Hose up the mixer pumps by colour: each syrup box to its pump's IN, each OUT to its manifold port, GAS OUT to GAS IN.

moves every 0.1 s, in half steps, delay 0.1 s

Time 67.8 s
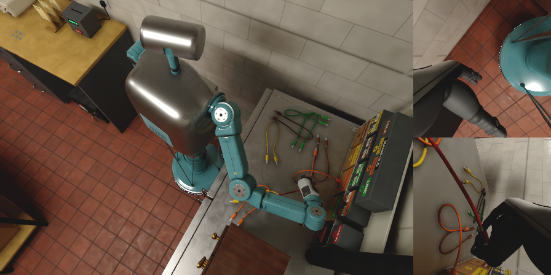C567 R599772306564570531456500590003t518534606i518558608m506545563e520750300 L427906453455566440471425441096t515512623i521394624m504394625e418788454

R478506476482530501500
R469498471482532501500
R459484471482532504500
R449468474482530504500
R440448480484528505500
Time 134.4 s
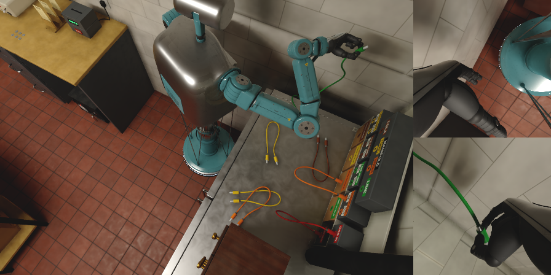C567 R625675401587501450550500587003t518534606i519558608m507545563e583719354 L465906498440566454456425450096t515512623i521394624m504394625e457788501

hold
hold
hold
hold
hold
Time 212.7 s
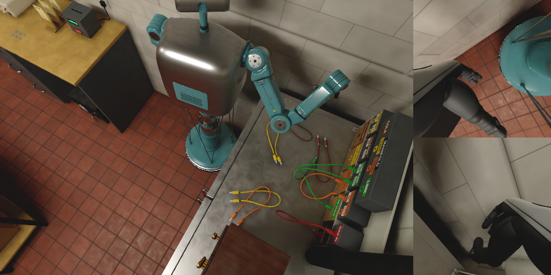C567 R638750408533593484545499589012t517528607i517566607m506543574e572758376 L441906493472566430487425435096t515512623i521394624m504394625e433788492

hold
hold
R498516479500516500500e470498483
R495532456500530500500e448504476
R493536447500536500500
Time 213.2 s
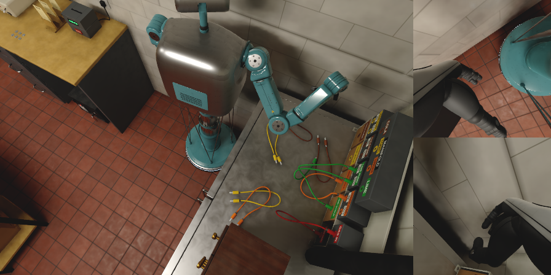C567 R638754403531593481555499584012t517528607i517566607m507543574e566758373 L441906493472566430487425435096t515512623i521394624m504394625e433788492

R492534451500536500500
R491532456500536500500
R491532456500536500500
R489530454500536500500
R488528456500536500500
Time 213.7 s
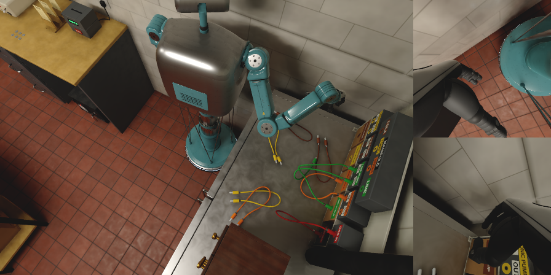C567 R635762392523593473577499564012t517528607i517566607m507543574e557763374 L441906493472566430487425435096t515512623i521394624m504394625e433788491

R490526457500536500500
R489526459502536501500
R487526458499536502500
R486524459499536502500
R486522459500536500500
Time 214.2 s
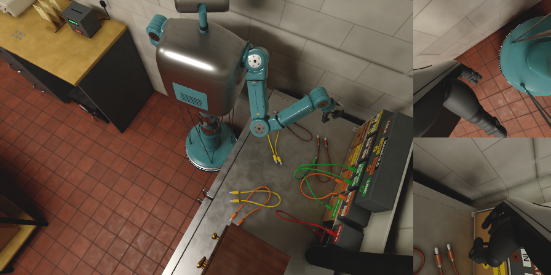C567 R631769379511593466595500531012t517528607i517566607m507543574e549767376 L441906493472566430487425435096t515512623i521394624m504394625e433788491

R484522458500538500500
R485524456500538500500
R485524456500536500500
R484524458500536500500
R484524458500536500500
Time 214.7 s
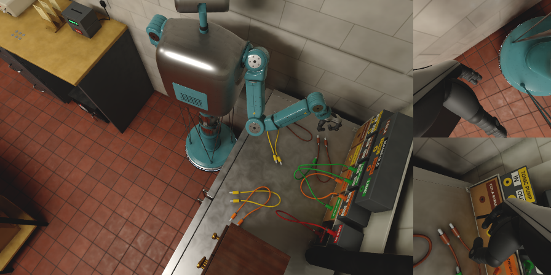C567 R626775367500594465600500497012t517528607i517566607m506543574e544771379 L441906493472566430487425435096t515512623i521394624m504394625e433788491

R485524456500536500500
R487524455500536500500
R485526454500536500500
R485528454500536500500
R485530454500536500500e506516525
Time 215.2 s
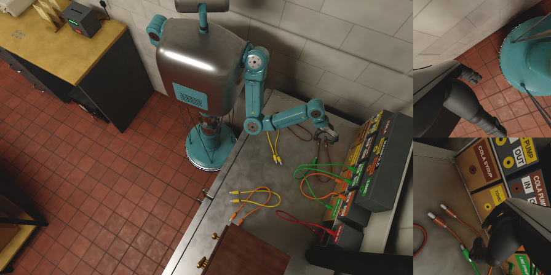C567 R622782355488594468593500464012t517528607i517566607m507543574e543773382 L441906493472566430487425435096t515512623i521394624m504394625e433788491

R485534454500536500500e508518526
R483538452500536500500
R482538451500534500500
R482540451500522500500
R484540458
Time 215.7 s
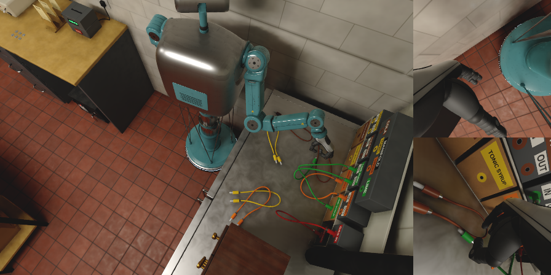C567 R617792343479594474579500439012t517528607i517566607m507543574e544776387 L441906493472566430487425435096t515512623i521394624m504394625e433788492

R489526474
hold
hold
R500500500
R500504500
R501516496508496493500
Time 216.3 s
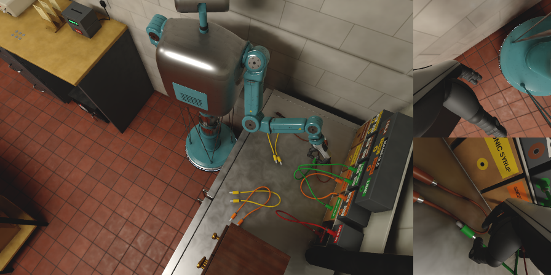C567 R615796339479594473579500439012t517528607i517566607m507543574e542776387 L441906493472566430487425435096t515512623i521394624m504394625e433788492

R503532492517494488500
R502536494521494486500
R500532497519494484500
R498522499518496486500
R497512500517498488500
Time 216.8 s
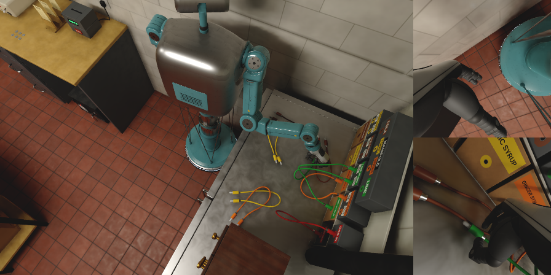C567 R616803339490598485581500442012t517528607i517566607m506543574e539778389 L441906493472566430487425435096t515512623i521394624m504394625e433788492

R488504506517498488500
R479504511520496487500
R468502516522492487500
R462502517526488485500
R460504517528486483500
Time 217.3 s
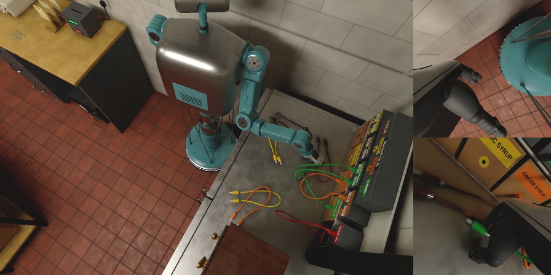C567 R611805342503600505584500446012t517528607i517566607m507543574e532778391 L441906493472566430487425435096t515512623i521394624m504394625e433788492

R460506517529486485500e476504515
R461506515529486485500e494510518
R465504516531486486500e505510516
R468504513531486486500e510506507
R472502511530486487500e506498495
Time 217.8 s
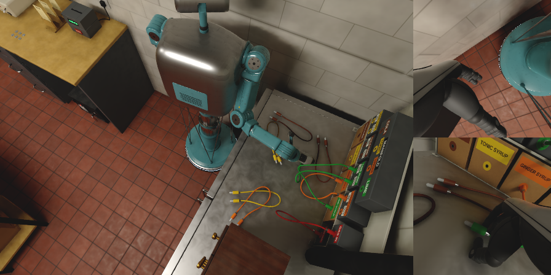C567 R602806348515593533591500458012t517528607i517566607m507543574e529780394 L441906493472566430487425435096t515512623i521394624m504394625e433788492

R474502508528486489500e494488481
R478502506527486491500
R482502504526488492500m499500500
R488500503522490494500
R493500502512494497500
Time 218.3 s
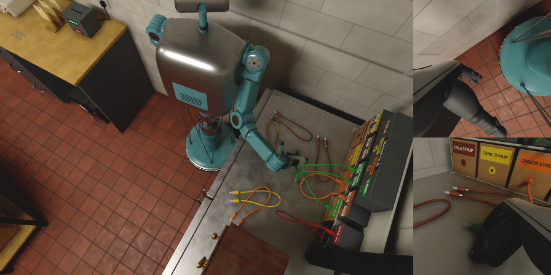C567 R596805350518580557595500469012t517528607i518566607m506543574e529777389 L441906493472566430487425435096t515512623i521394624m504394625e434788492

hold
hold
R500502500500500500500
hold
Rm501501500
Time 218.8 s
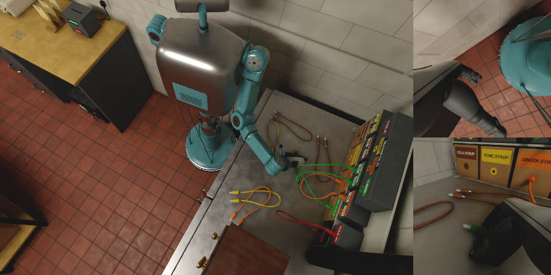C567 R595805351518578560596500471012t517528607i518566607m506543574e529776389 L441906493472566430487425435096t515512623i521394624m504394625e434788492

hold
hold
R503504502503502500500
R509508504507504498500
R509506504507504498500t500505499i500495500m500499500
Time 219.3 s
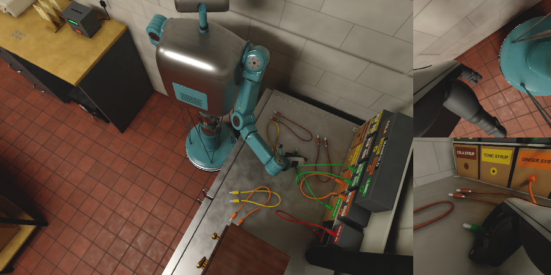C567 R596806351519577560595500470013t518528607i518566607m507544574e530777389 L441906493472566430487425435096t515512623i521394624m504394625e434788492

R505506504
Rt500504500
Ri500501500
Rt500501500
Rt500502500
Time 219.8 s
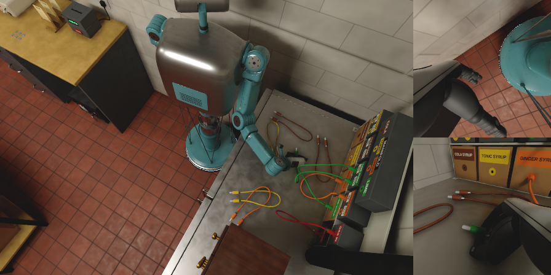C567 R597806351521576562595499469005t518533606i518563607m507543573e530777389 L441906493472566430487425435096t515512623i521394624m504394625e434788492

Rt500503500
Rt499503500
Rt499501499i500498499
Rt500505496i501493497m500500499
Rt501510494i502488495m500500497
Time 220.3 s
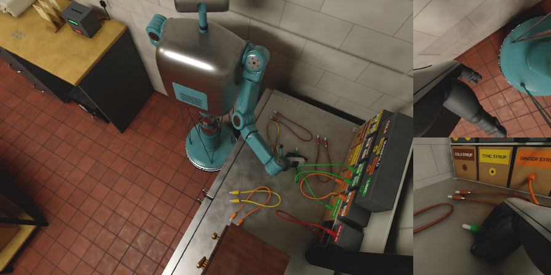C567 R597806351521576562595499469004t518535606i518563607m507543573e530777389 L441906493472566430487425435096t515512623i521394624m504394625e434788492

Rt501512493i502488494m500500497
R500498503t501512494i502489495m500500497
R500490503m500500497
R500478500t501510495i502491496m500500497
R498466499t500506497i501494498m500500497
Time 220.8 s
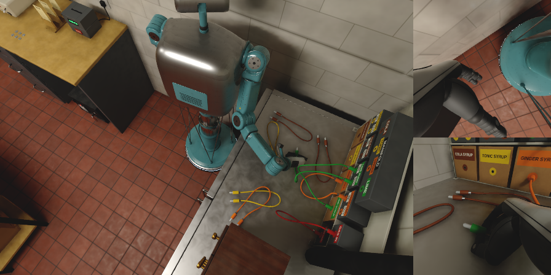C567 R597805352520576562595500469001t518536605i518561606m507544568e530777389 L441906493472566430487425435096t515512623i521394624m504394625e434788492

R500458500t500504498i501495499m500500497
R500454500m500500497
R500464500t500505498
Rm500501498
hold
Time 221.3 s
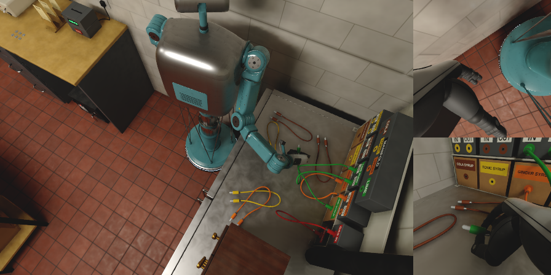C567 R597795352520576562595500469002t518535606i518561608m507544564e529775387 L441906493472566430487425435096t515512623i521394624m504394625e434788492

hold
hold
R470482497504500505500
R439462494506502512500e473486489
R430450487508508516500t501507497i501494497e480488490 Le498500499
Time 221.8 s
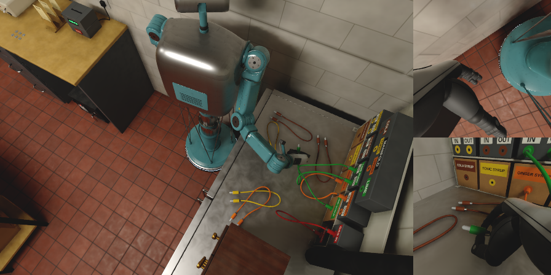C567 R593792351519575563595503469003t518535606i518561608m507545563e526774386 L441906493472566430487425435096t515512623i521394624m504394625e434788492

R439446481508516519500i501493497e488490489
R450446477507524518500t501509496i501491496e491490488
R459446474502530514500t501508496i501492496e496492492
R466446472498532513500t501506497i501494497e494490491
R475446471496534512500
